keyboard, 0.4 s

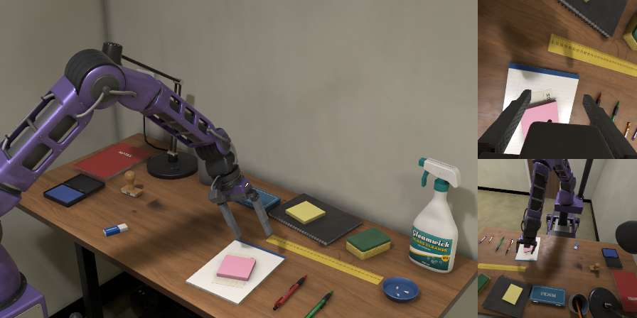R 17 837 1273, 36 93 -7, 83 -36 -43, 80. Camera 912, -1 45 89, 100 2 0

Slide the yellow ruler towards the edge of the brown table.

> d63 f19 w31 i7 e5 j11
